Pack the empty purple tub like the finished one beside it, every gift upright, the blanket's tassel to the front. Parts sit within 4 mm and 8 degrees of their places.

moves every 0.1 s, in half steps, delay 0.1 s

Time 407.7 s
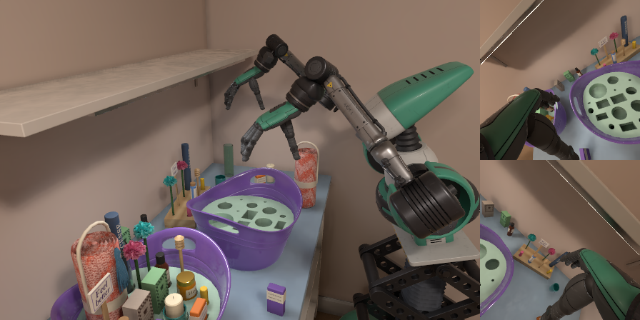C522 R498570550500600500401500515096t515488623i521606624m504606625r487607622l472604602e579570589 L512576450500600499599500483096t515512623i521394624m504394625r487393622l472396602e576580392

hold
E510500
E536500
E568499
E594499
E601499
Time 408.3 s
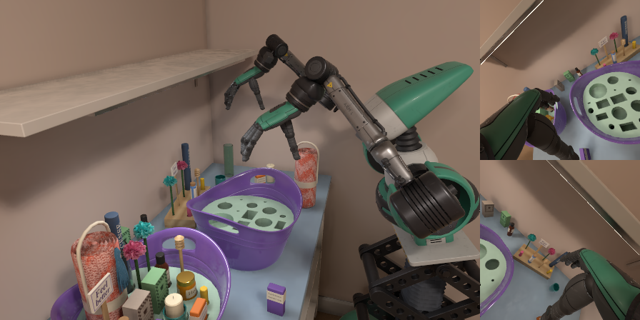C522 R498570550500600500401500515096t515488623i521606624m504606625r487607622l472604602e579570589 L512576450500600499599500483096t515512623i521394624m504394625r487393622l472396602e576580392

E586500
E555500
hold
hold
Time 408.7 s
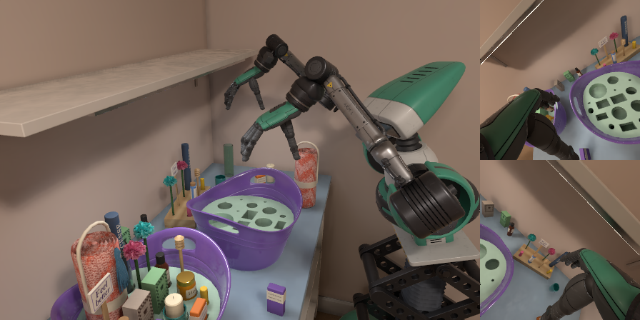C522 R498570550500600500401500515096t515488623i521606624m504606625r487607622l472604602e579570589 L512576450500600499599500483096t515512623i521394624m504394625r487393622l472396602e576580392

hold
hold
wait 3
R500502500 L500502500
Re503494505 Le505492495
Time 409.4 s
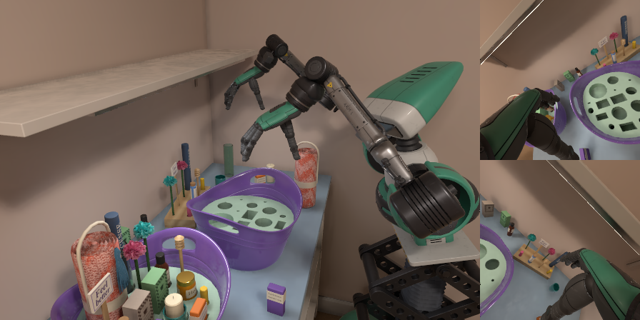C522 R498570550500600500401500515096t515488623i521606624m504606625r487607622l472604602e579570589 L512576450500600499599500483096t515512623i521394624m504394625r487393622l472396602e576580392

R500502500e505486510 L500502500e510486493
Re509478511 Le513478489
R502504501e509480513 Le516478488
Re511476513 Le518474489
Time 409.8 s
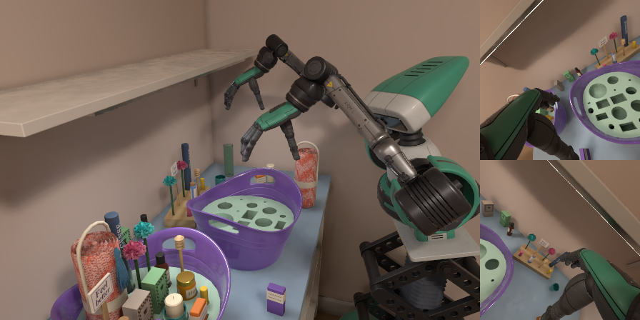C522 R498570550500600500401500515096t515488623i521606624m504606625r487607622l472604602e580567590 L512576450500600499599500483096t515512623i521394624m504394625r487393622l472396602e577578391

Re511474514 Le518472489
Re511472512 Le518470489
Re511472512 Le518470489
R500500500e512472510 Le518470489
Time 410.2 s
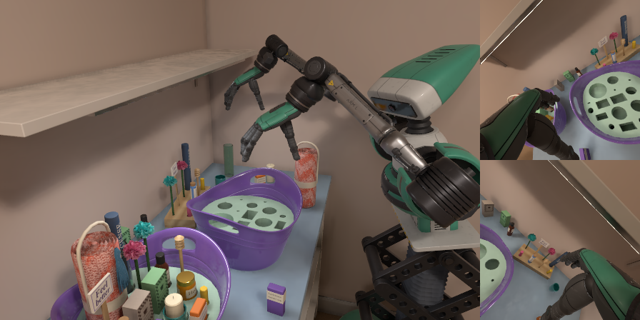C522 R498570550500600500401500515096t515488623i521606624m504606625r487607622l472604602e582562592 L512576450500600499599500483096t515512623i521394624m504394625r487393622l472396602e581572389

Re510472509 Le515470490
R500500500e510472509 L502500501e515470490
Re510474507 Le515472492
R502500501e508480507 Le512478495
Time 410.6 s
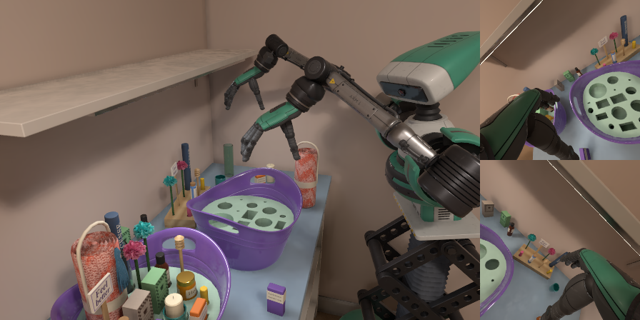C522 R498570550500600500401500515096t515488623i521606624m504606625r487607622l472604602e585556594 L512576450500600500599500483096t515512623i521394624m504394625r487393622l472396602e584566386

R502500501e505488504 L500500500e507486496
L500496500e505490497
hold
R500498500
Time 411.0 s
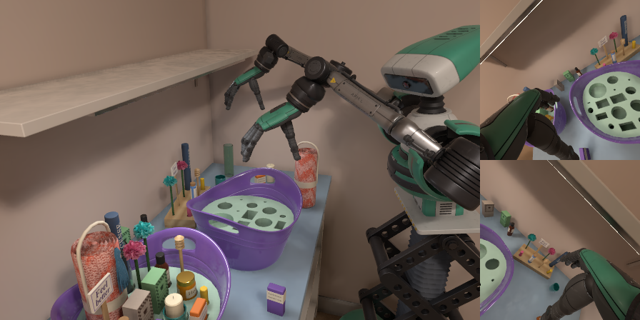C522 R498570550500600500401500515096t515488623i521606624m504606625r487607622l472604602e586553595 L512576450500600499599500484096t515512623i521394624m504394625r487393622l472396602e586562386

L500498500
hold
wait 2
E496500
E487500
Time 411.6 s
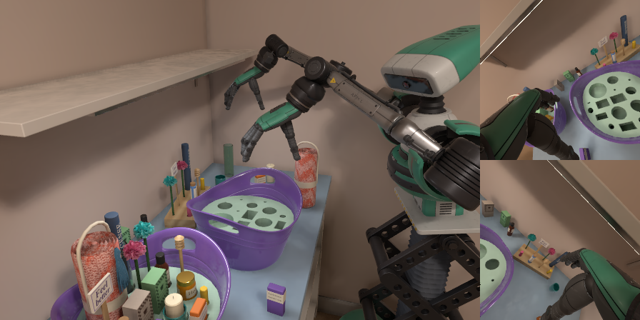C522 R498570550500600500401500515096t515488623i521606624m504606625r487607622l472604602e586553595 L512576450500600499599500483096t515512623i521394624m504394625r487393622l472396602e586562386

E481500
hold
hold
hold
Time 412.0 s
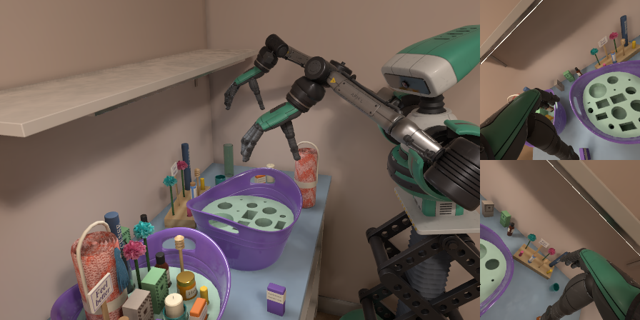C522 R498570550500600500401500515096t515488623i521606624m504606625r487607622l472604602e586553595 L512576450500600500599500483096t515512623i521394624m504394625r487393622l472396602e586562386

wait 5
Lr500503501
Li501500500m501500500r500525500l501510505
Li502500500m502500500r501555484l504540505
Lr502560458l507563484
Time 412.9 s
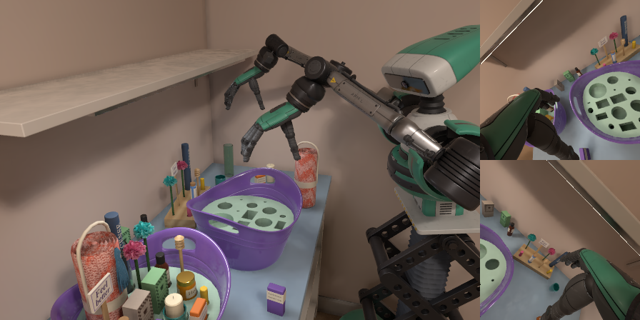C522 R498570550500600500401500515096t515488623i521606624m504606625r487607622l472604602e586553595 L512576450500600499599500483096t515512623i521394624m504394625r487399623l472397603e586562386

Li502500500r502540445l506553458
Lr501514460l503526456
Lr501502483l501504471
Lr501500496
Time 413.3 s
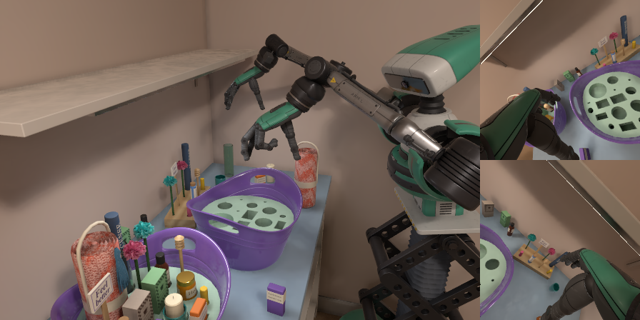C522 R498570550500600500401500515096t515488623i521606624m504606625r487607622l472604602e586553595 L512576450500600499599500484096t515512623i524395624m506394625r489460570l479462571e586562386

hold
Rr500498500 Lr500500499l500500498
Ri501500500m501500500r500475500l501490505
Ri502500500m502500500r501445484l504460505
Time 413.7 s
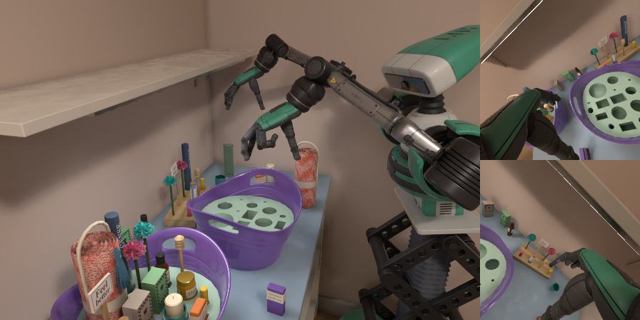C522 R498570550500600500401500515096t515488623i521606624m504606625r487601622l472603603e586553595 L512576450500600500599500483096t515512623i524395624m506394625r490460566l479461560e586562386

Rr502440459l507437484
Ri502500500r503460446l506447458
Rr501485460l503474456
Rr501498482l501496471
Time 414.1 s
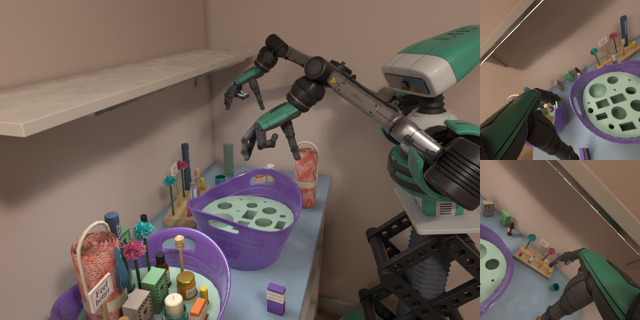C522 R498570550500600500401500515096t515488623i523605624m506606625r490541576l478539579e586553595 L512576450500600500599500483096t515512623i524395624m506394625r490460566l478461560e586562386

hold
R500498498r500500498
R501496486492500500500l500500498
R500494471483500502500
